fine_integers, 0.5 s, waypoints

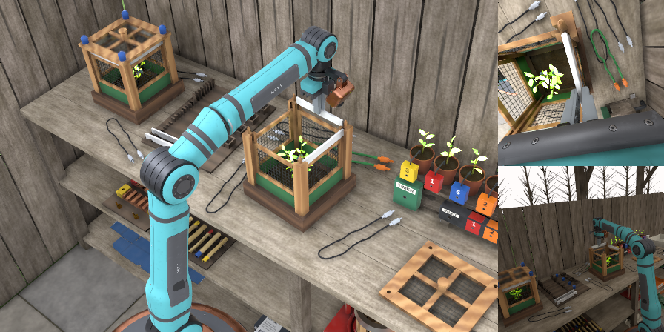R 700 -82 1123, 0 0 -100, 100 -6 0, 7. Base. Camera -481 -971 2298, 51 52 -69, 66 -75 -9
70044,-8248,112264,-22885,-21492,20,669,0,0,0

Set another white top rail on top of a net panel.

70072,-8240,110710,-22889,-21494,16,0,4,-10,1
